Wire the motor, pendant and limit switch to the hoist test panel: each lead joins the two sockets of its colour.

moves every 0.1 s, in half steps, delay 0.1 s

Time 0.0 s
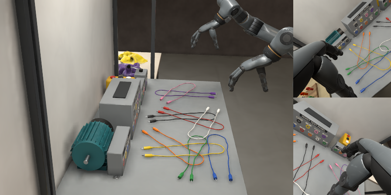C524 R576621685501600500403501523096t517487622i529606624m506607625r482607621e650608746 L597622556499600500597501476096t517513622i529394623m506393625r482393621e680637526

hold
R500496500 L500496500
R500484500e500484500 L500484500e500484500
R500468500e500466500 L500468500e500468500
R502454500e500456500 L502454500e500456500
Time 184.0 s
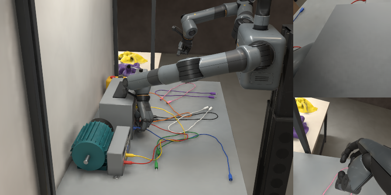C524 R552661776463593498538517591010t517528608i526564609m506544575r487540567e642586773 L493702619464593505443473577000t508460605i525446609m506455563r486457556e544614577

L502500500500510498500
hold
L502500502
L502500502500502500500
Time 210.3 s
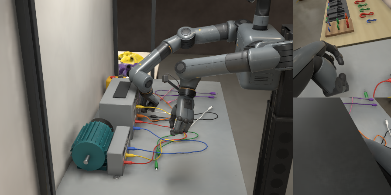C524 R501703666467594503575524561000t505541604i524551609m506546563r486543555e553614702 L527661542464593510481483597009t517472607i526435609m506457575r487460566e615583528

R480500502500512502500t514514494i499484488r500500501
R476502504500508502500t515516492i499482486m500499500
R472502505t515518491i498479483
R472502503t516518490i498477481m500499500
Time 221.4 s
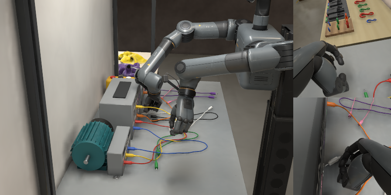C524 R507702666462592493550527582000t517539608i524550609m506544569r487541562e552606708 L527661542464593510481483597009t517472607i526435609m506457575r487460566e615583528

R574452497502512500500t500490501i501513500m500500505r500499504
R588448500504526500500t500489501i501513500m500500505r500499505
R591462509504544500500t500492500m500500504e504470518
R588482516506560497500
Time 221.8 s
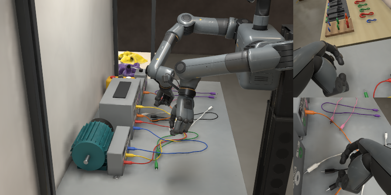C524 R522693666461592499560526575006t517530608i525562609m506544574r487540566e553599712 L527661542464593510481483597009t517472607i526435609m506457575r487460566e615583528

R578496521506568495500
R573502523508570495500
R569504524505570493500
R567506524505570493500
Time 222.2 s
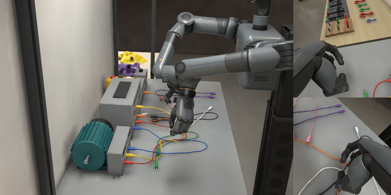C524 R541692672470592524592522532009t517528608i526564609m506544575r487540567e554600719 L527661542464593510481483597009t517472607i526435609m506457575r487460566e615583528

R562506522503568494500
R560506522503568494500
R561508524501570492500
R561508524501568492500
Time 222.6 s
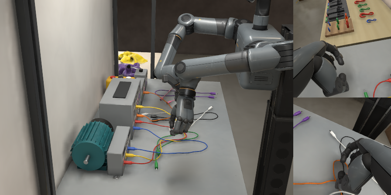C524 R555694677490592537597517482009t517528608i526564609m506544575r487540567e557603731 L527661542464593510481483597009t517472607i526435609m506457575r487460566e615583528

R561508524499568492500e533504571 Le500500500
R563510526499568492500
R569514528499568492500
R571516529497566492500
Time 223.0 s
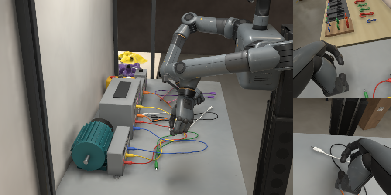C524 R570696683515592536576513437010t517528608i526564609m506544575r487540567e566604748 L527661542464593510481483597009t517472607i526435609m506457575r487460566e615583528

R571518531495560494500
R567520530496550496500
R556516523498532496500
R540512514500512498500
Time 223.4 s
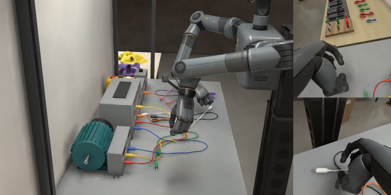C524 R585700688529592525548509413010t517528608i526564609m506544575r487540567e580605762 L527661542464593510481483597009t517472607i526435609m506457575r487460566e615583528

R519508506
R504502502
hold
hold
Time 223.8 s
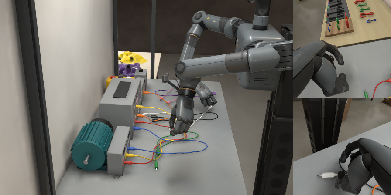C524 R587701689530592525548509413010t517528608i526564609m506544575r487540567e581605764 L527661542464593510481483597009t517472607i526435609m506457575r487460566e615583528

R509516511
R516534519
R514540519500498500500
R509538513
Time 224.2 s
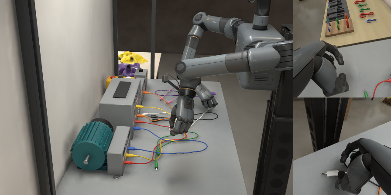C524 R590706692530592525548509413010t517528608i526564609m506544575r487540567e582606764 L527661542464593510481483597009t517472607i526435609m506457575r487460566e615583528

R505532508
R502524502
R502518500
R500512500
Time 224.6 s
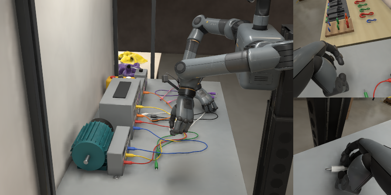C524 R590712693529592526549509413009t517528607i526564609m506544575r487540567e582611763 L527661542464593510481483597009t517472607i526435609m506457575r487460566e615583528

R500506500
hold
hold
Rt500503501i500498501
Rt500505501i500496501
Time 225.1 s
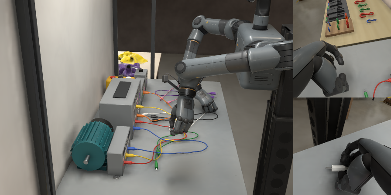C524 R590712693529592525549508413009t518528607i526564608m506544575r487540566e582611764 L527661542464593510481483597009t517472607i526435609m506457575r487460566e615583528

hold
Ri499495500
Ri499495500
Rt499501500i499495500
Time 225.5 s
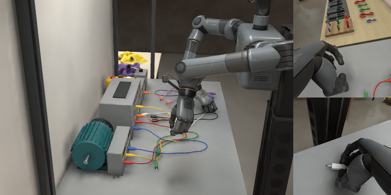C524 R590712693529592525548508413003t518532607i525559609m506544575r487540566e582611764 L527661542464593510481483597009t517472607i526435609m506457575r487460566e615583528

Rt500501499i500496498
Rt501512494i499487492m500500497r500501498
Rt503521489i499480486r500500497
Rt503524487i498479485m500500497
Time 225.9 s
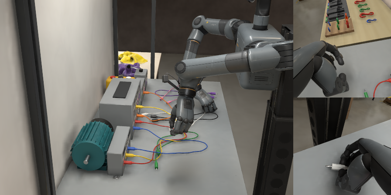C524 R590713693529592525549508413000t518533606i525555607m506544573r487540565e582611764 L527661542464593510481483597009t517472607i526435609m506457575r487460566e615583528

Rm500500497r500500497
Rm500500497r500500497
Rm500500497
Ri498480486m500500497r500500497
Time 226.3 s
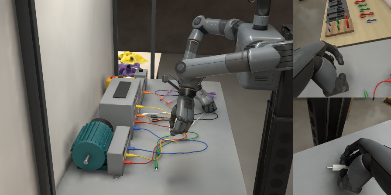C524 R591713693529592525549509413000t516534606i525555607m506544570r487541562e582611763 L527661542464593510481483597009t517472607i526435609m506457575r487460566e615583528

hold
Rm500500497r500500497
hold
Rt506523488m500500497r500501497
hold
R498502502
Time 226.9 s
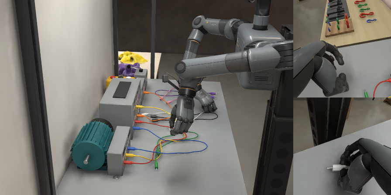C524 R591713693529592525549509413000t516534606i525555607m506544566r487541559e582611763 L527661542464593510481483597009t517472607i526435609m506457575r487460566e615583528

R507490511m500501499r500501499
R517474527
R526452542500496500500t507522488m500501499r500501499
R525438556500488500500t507518491i499483489
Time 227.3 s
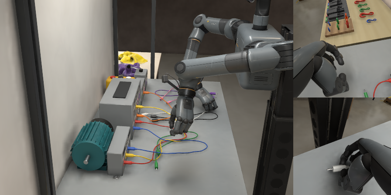C524 R592710696529592526549509413000t514535606i525555608m506545564r487542557e585608766 L527661542464593510481483597009t517472607i526435609m506457575r487460566e615583528

R494436567500470500500t507520490i498481488
R461444574502454502500t508522488i499479486e514454503
R441460580504446502500t508523487i498478484
R438478582504440502500
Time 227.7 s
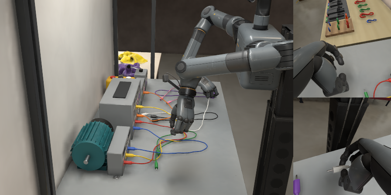C524 R591697710522593530565509425000t513535606i525554608m506545563r486543556e594597771 L528660542464593509481483597009t517472607i526435609m506457575r487460566e615583528

R438488582502436502500
R441494580502436504500
R443498580500434504500
R443500578500434504500
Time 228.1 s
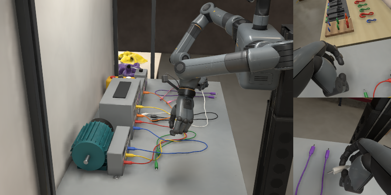C524 R576694730501593537594512467000t511535606i525553608m506545563r486543556e592593769 L527661542464593509481483597009t517472607i526435609m506457575r487460566e615583528

R441502578500434504500e500484496
R443502578500434504500e506482499
R441502582500432504500e514484503
R441504582498434504500
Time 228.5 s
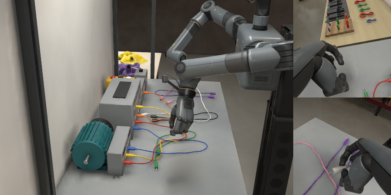C524 R565694745484593533599514509000t511535606i525553608m506545563r486543556e593591769 L527661542464593510481483597009t517472607i526435609m506457575r487460566e615583528

R439504582498436504500
R436502582498436504500
R427504581498436502500
R419506576498438502500
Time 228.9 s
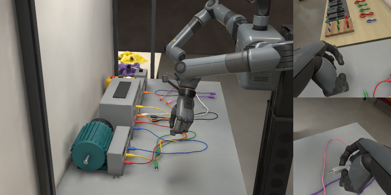C524 R549695764467593516580518557000t511535606i525553608m506545563r486543556e601589772 L527661542464593510481483597009t517472607i526435609m506457575r487460566e615583528

R405508561496444502500
R396512546496452502500e467506489
R398520528500470502500
R411524513500488502500
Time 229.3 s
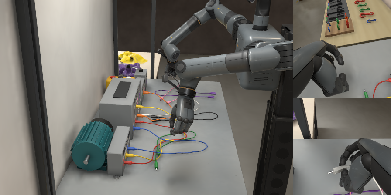C524 R532697775464593502555520581000t511535606i525553608m506545563r486543556e598589771 L527661542464593510481483597009t517472607i526435609m506457575r487460566e615583528

R438526502t511523486
R464524501
R486514501
R496504500t510522487i498480485
